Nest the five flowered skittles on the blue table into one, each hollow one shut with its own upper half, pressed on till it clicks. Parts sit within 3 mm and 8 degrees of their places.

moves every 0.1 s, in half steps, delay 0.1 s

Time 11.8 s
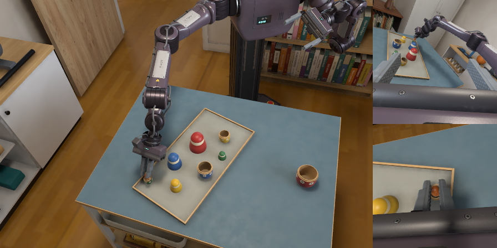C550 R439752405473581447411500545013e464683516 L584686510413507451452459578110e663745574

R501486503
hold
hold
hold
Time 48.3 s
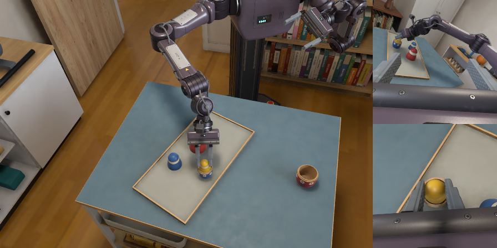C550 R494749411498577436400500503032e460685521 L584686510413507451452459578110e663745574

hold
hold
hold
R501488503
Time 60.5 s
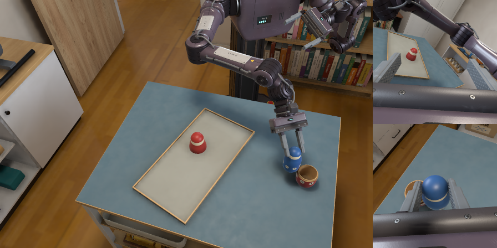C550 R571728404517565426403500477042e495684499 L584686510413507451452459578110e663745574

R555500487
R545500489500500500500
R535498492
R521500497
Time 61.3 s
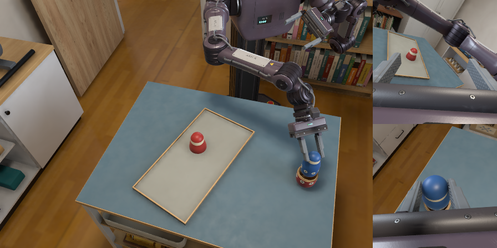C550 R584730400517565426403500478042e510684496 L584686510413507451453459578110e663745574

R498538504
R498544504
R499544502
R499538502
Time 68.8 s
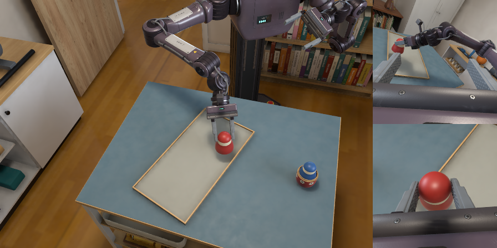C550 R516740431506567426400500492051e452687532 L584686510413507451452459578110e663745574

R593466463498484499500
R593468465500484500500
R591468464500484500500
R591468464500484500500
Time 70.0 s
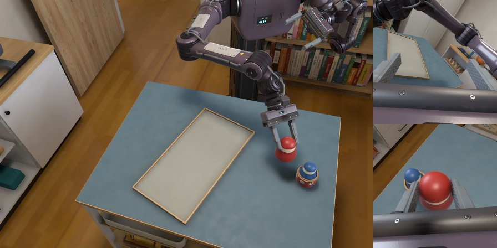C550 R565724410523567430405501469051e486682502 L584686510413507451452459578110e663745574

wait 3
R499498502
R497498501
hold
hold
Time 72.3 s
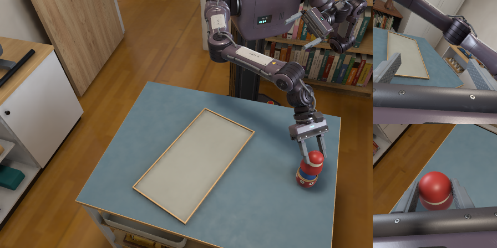C550 R585731399521572434405499469051e515681495 L584686510413507451453459578110e663745574

R498534504
R498526504
R499514502
R498510504
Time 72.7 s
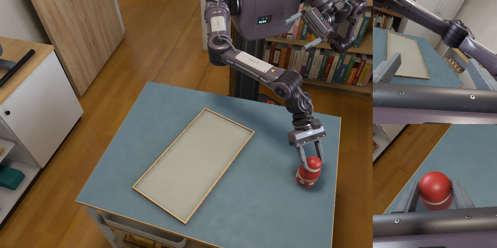C550 R585738399521572434405499469051e514685495 L584686510413507451452459578110e663745574

R498508504
R496504503
R497500505
R497500507
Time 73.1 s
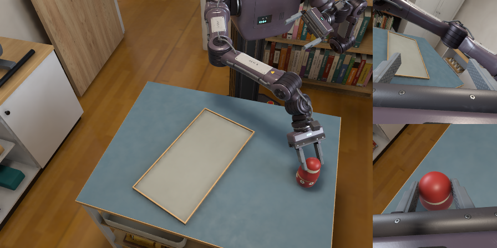C550 R585740399521572434405499469051e514686495 L584686510413507451453459578110e663745574

R497500507
R497502505498500499500
R499504506496500498500
R499504506495500497500
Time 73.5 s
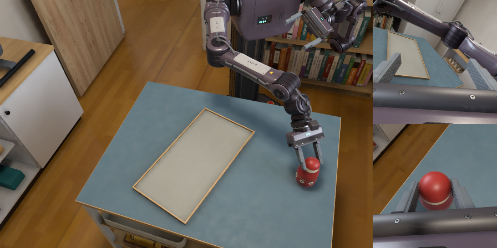C550 R585741400521571433405500469051e513687496 L584686510413507451453459578110e663745574

R497502505493500497500
R497502505493500497500
R497502505495500497500
R498502504
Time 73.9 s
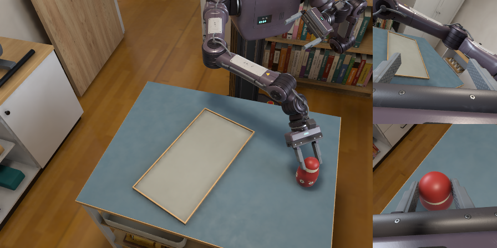C550 R585741400523567430405500469051e509688496 L584686510413507451453459578110e663745574

hold
hold
R499508502
R499516502502500501500
R498524504
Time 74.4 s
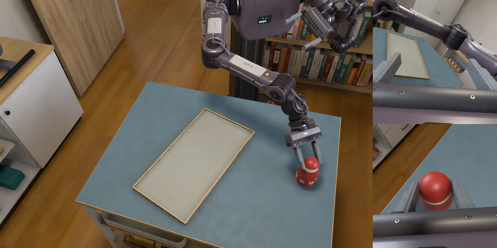C550 R584741401523567429405500469051e508689496 L584686510413507451453459578110e663745574

R498530504504500502500
R496534503
R496536503507498503500
R496536505
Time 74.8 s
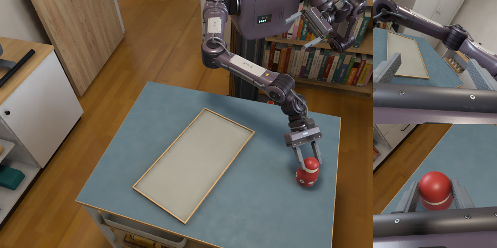C550 R585742401523566429405500469051e508689496 L584686511413507451453459578110e663745574

hold
hold
hold
R498518504505500503500
R499502502504500502500
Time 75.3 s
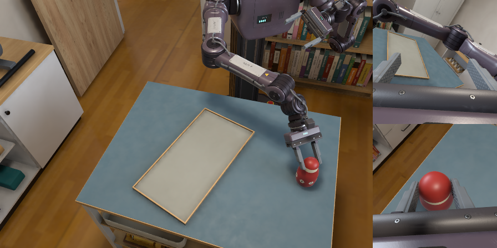C550 R585742401523566429405500469051e508689496 L584686510413507451453459578110e663745574

R499496502
R498492504
R498490504
hold
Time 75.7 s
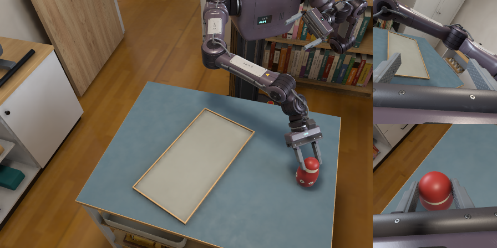C550 R584742400523567430405500469051e508689496 L584686510413507451453459578110e663745574

R500490504
hold
hold
hold
R499502502
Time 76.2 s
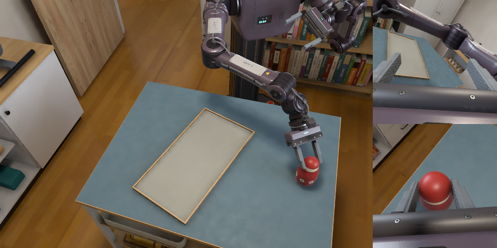C550 R584740400523567430405500469051e508688496 L584686510413507451452459578110e663745574

R501506503
R500506504
R498502504
hold
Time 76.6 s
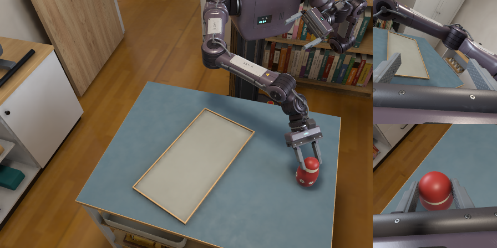C550 R585742401523567430405500469051e508689496 L584686510413507451453459578110e663745574

hold
R499500502499500502500
hold
R499502502500500500515
hold
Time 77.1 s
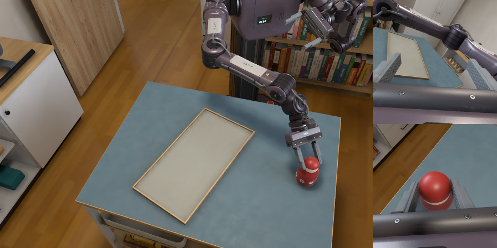C550 R585742401523567429405500469051e508689496 L584686510413507451452459578110e663745574

hold
hold
hold
R499496502
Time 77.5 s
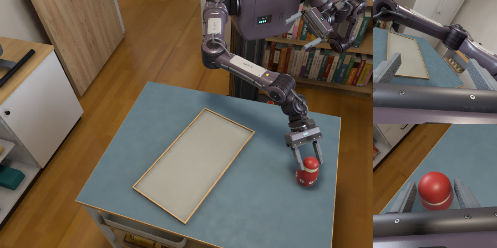C550 R584742401523567430405500469066e508689496 L584686510413507451453459578110e663745574

R498488504500500500517
R498476504
R497462512
R492450525
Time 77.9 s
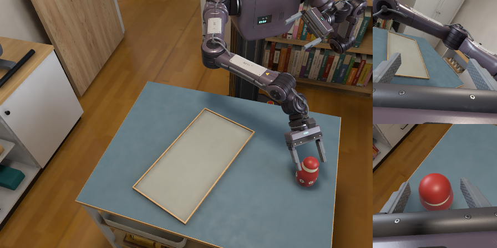C550 R585740401523567430405500469083e508688496 L584686510413507451453459578110e663745574

R484440541e470470501
R479436557
R479442563
R481454558500500500500
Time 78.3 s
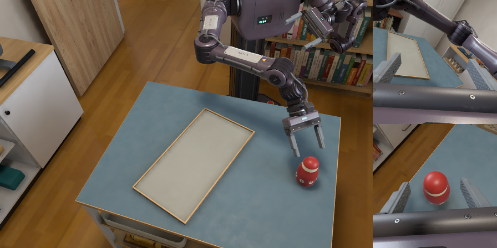C550 R582728409523567429405500469083e501682497 L584686510413507451453459578110e663745574

R485466546
R489478532
R493486519
hold
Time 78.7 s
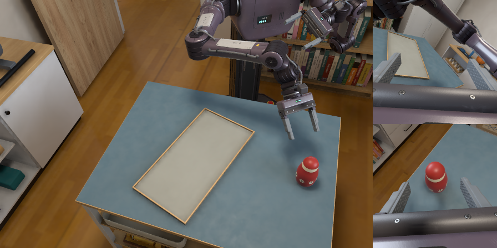C550 R578720419523567429405500469083e494680499 L584686510413507451453459578110e663745574

hold
hold
hold
hold
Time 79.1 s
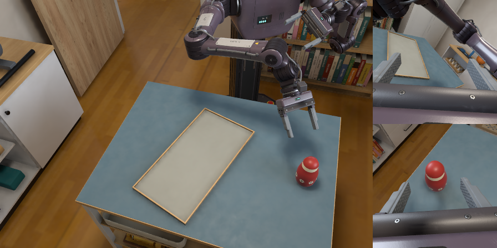C550 R578719419523567429405500469083e494680499 L584686510413507451453459578110e663745574

hold
hold
hold
hold
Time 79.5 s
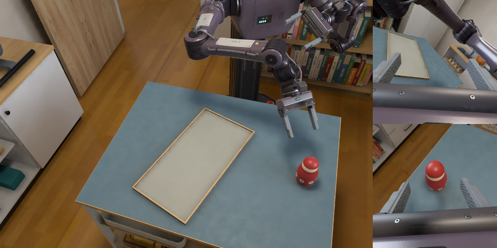C550 R578719419523567429405500469083e494680499 L584686510413507451453459578110e663745574

done
